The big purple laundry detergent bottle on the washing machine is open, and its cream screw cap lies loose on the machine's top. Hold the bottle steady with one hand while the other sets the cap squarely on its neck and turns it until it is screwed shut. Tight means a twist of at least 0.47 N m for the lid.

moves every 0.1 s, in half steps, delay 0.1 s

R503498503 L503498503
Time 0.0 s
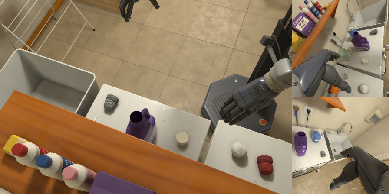C564 R477677417500600500407500463096t515488623i521606624m504606625r487607622l472604602e513668492 L551689328500600500593500537096t515512623i521394624m504394625r488393622l472396602e634682308

Rt500499499i500502499
Rt500492497i500509496m500505498r500503499
Rt499485492i500515491m500514492r500509495l499505497
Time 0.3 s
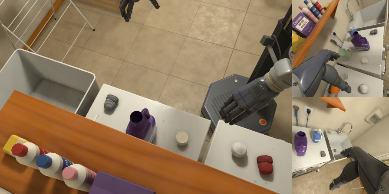C564 R477677417500600500407500463096t515488623i521606624m504606625r487607622l472604602e513668492 L552689328500600500593500537096t515512623i521394624m504394625r488393622l472396602e634682308

Rt501480487i500522485m500516489r500515490l499511492
Rt501484488m500515488r500517488l498518484
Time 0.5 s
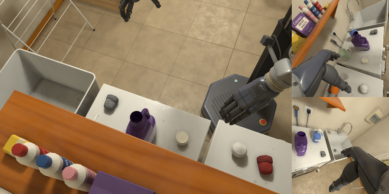C564 R477677417500600500407500463096t515477618i521616619m504615621r487612619l471607601e513668492 L552689328500600500593500537096t515512623i521394624m504394625r488393622l472396602e634682308

Rt500491492i500510491r500511491l499513488
Rm500508494r500508494
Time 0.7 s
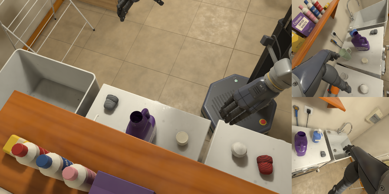C564 R477677417500600500407500463096t516467611i521627610m504624613r487624611l470619591e513668492 L552689328500600500593500537096t515512623i521394624m504394625r488393622l472396602e634682308

Rt499498497i500502498r500506495l499504495
Rt500499498i500501499 Lt500499500i500501500m500501500r500501500
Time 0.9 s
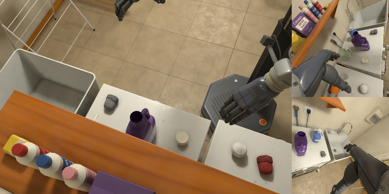C564 R477677417500600500407500463096t515465608i521629608m504629610r487628607l470622587e513668492 L552689328500600500593500537096t515512623i521394624m504394625r488393622l472396602e634682308

R501508498497502500500m500501499r500502498 L497508503502498501500t500496501i500505501m500505500r500505500l500503502
R502522491492504501500 L489520504505496504500t500495501i500506501r500505500
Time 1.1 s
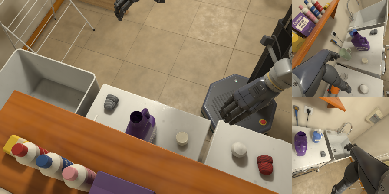C564 R477677417500600500407500463096t515464606i521630607m504630609r487631605l469623585e513669492 L551689328500600500593500537096t515511623i521396625m504394625r488394622l472396602e634682308

R503542484486510501500 L478536504506494508500t500496501m500505500r500505500l500503502
R504558477480514501500 L469550505508490509500t500493501i500503500m500500501l500502501
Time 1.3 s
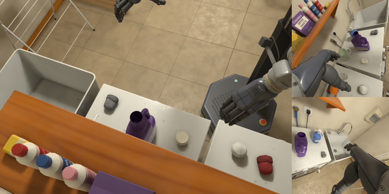C564 R477680415500600496406498465096t515464606i521630607m504631608r487631605l469624585e512673492 L550692328498600502592501539094t515508624i521400625m504398625r488398622l472398604e634686307

R506572468476516500500 L464566505512486510500t500499500i500499500m500502500
R507582464472516499500e495568509 L459576507512484513500i500499500m500501500e496562502
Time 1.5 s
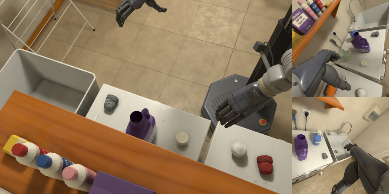C564 R477687411499599488404495471096t515464606i521630607m504631608r487631605l469624585e511680493 L546699328495600506590502543089t515504625i521402625m504399626r488400622l472400605e633691307

R507588461470518501500e498572509 L457582507514484515500e495564506
R507588461470520501500e500576503 L458582506514484515500e498568509
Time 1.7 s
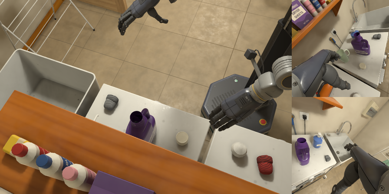C564 R478697407498597478403493478096t515464606i521630607m504631608r487631605l469624585e511687494 L540708329489599510587505548091t515506624i521400625m504400625r488400622l472400605e632698308

R507588461470520501500e504580498 L459582507514484515500e497572513
R506588460470520501500e508580494 L459582507514484515500e496574517
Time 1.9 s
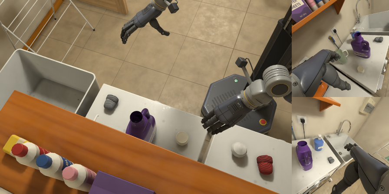C564 R478706402496594467401491486096t515464606i521630607m504631608r487631605l469624585e511696494 L535717330483597515584506554091t515506624i521400625m504400625r488400622l472400605e632706309

R505588457470520501500e513582491 L461584506514484515500e496576523
R505590457470520501500e519584487 L462584504514484515500e496578529
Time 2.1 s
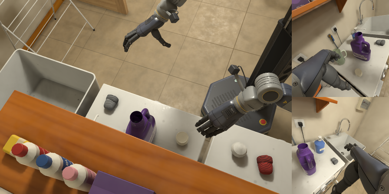C564 R479716397493590457401489495096t515464606i521630607m504631608r487631605l469624585e512704493 L530726330477595519580507559091t515506624i521400625m504400625r488400622l472400605e632714312

R506590460470518501500e523584486 L464584505514484515500e498578536
R504588459469520502500e528584482 L465586507514484515500e499578541
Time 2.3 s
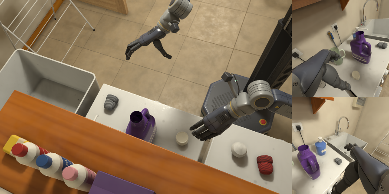C564 R479726391489585448401489503096t515464606i521630607m504631608r487631605l469624585e515714492 L526735331471593523576508564091t515506624i521400625m504400625r488400622l472400605e632723316

R501588459467520501500e534582476 L466588505514482515500e502576547
R503590457470520501500e538578472 L469588505514482515500e502574552
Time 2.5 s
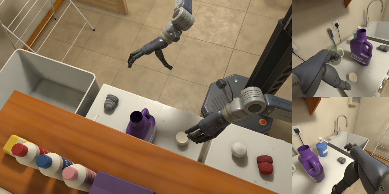C564 R479735386485578439401490511096t515464606i521630607m504631608r487631605l469624585e518723489 L522745332464590526572509569091t515506624i521400625m504400625r488400622l472400605e632731321

R500588457470520501500e542574467 L472590505514484515500e504570559
R500588455469520502500e544568461 L474592506514484515500e506566563
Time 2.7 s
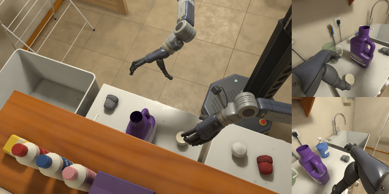C564 R479745381480571432402492520096t515464606i521630607m504631608r487631605l469624585e523731486 L518755332458586528567508574091t515506624i521400625m504400625r488400622l472400605e633739327

R497588455469520502500e545560457 L478592504514484515500e506562569
R495586454470520501500e543550450 L483592504514484515500e505558573
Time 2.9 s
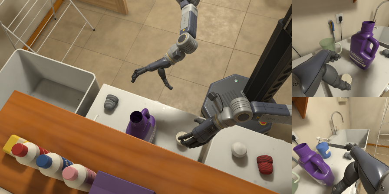C564 R478755375475563426404494527096t515464606i521630607m504631608r487631605l469624585e528737481 L514765333451582530562508578091t515506624i521400625m504400625r488400622l472400605e633745334

R494574461473518501500e533536452 L489582504512486513500e506548566
R494556471479514500500e523520459 L496562502509488511500e504534551
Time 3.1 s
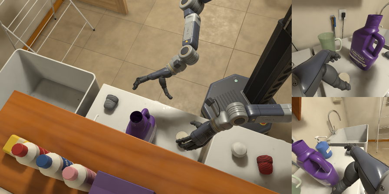C564 R478764370470555422406497535096t515464606i521630607m504631608r487631605l469624585e532742476 L512775333445577532557506582091t515506624i521400625m504400625r488400622l472400605e634751342

R493532483487510502500 L500536503506492505500
L502514501
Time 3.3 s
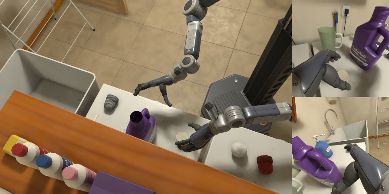C564 R477769367466549420408500539096t515464606i521630607m504631608r487631605l469624585e534743473 L512781333441575532553506584091t515506624i521400625m504400625r488400622l472400605e635753346

hold
hold
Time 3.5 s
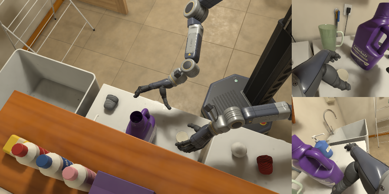C564 R477770366465548420408499540096t515464606i521630607m504631608r487631605l469624585e534743473 L512782333441574532553505585091t515506624i521400625m504400625r488400622l472400605e634753346

hold
hold
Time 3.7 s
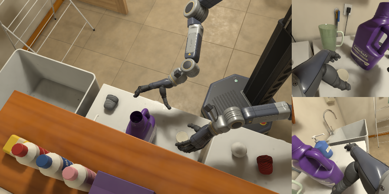C564 R476770367465548420408499540096t515464606i521630607m504631608r487631605l469624585e534743473 L512781333441574532553505585091t515506624i521400625m504400625r488400622l472400605e634753346

hold
R502496504 L503496503
hold
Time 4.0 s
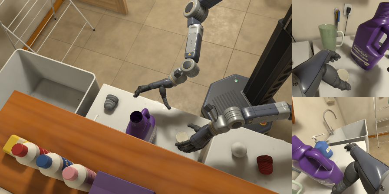C564 R476769367465548420408499540096t515464606i521630607m504631608r487631605l469624585e534743473 L512781333441574532553505585091t515506624i521400625m504400625r488400622l472400605e634753346

L503496503
hold
